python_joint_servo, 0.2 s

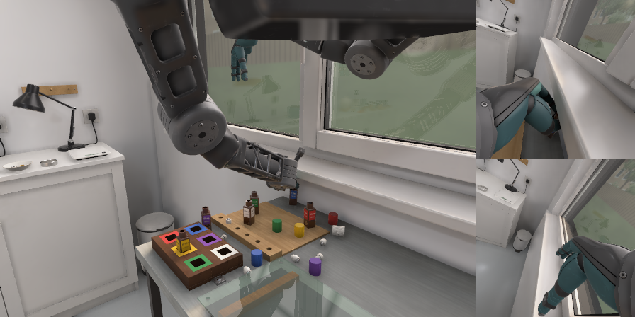R joints 58 8 -43 79 20 -90 39, 672 -45 421, 0 0 -100, 100 1 0, 96, tips 15 -12 123, 21 106 124, 4 106 125, -13 107 122. L joints 32 -8 -77 43 -46 -33 162, 551 -178 72, 35 -72 -60, -90 -43 0, 8, tips 16 -31 123, 16 -63 124, 6 -44 74, -10 -40 65. Torso joints 492. Camera -325 234 432, 93 -25 -27, -26 -96 -3
right.servo_j([1.012, 0.144, -0.746, 1.382, 0.354, -1.566, 0.678])
right.gripper.move(0.096)
right.move_thumb(0.015, -0.012, 0.123)
right.move_index(0.021, 0.106, 0.124)
right.move_middle(0.004, 0.106, 0.125)
right.move_ring(-0.013, 0.107, 0.122)
left.servo_j([0.554, -0.138, -1.338, 0.751, -0.797, -0.574, 2.835])
left.gripper.move(0.008)
left.move_thumb(0.016, -0.031, 0.123)
left.move_index(0.016, -0.063, 0.124)
left.move_middle(0.006, -0.044, 0.074)
left.move_ring(-0.010, -0.040, 0.065)
torso.move(0.492)

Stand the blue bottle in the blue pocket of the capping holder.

left.servo_j([0.565, -0.153, -1.351, 0.724, -0.792, -0.571, 2.849])
left.gripper.move(0.018)
left.move_thumb(0.015, -0.024, 0.125)
left.move_index(0.015, -0.069, 0.125)
left.move_middle(0.006, -0.044, 0.075)
left.move_ring(-0.010, -0.040, 0.066)
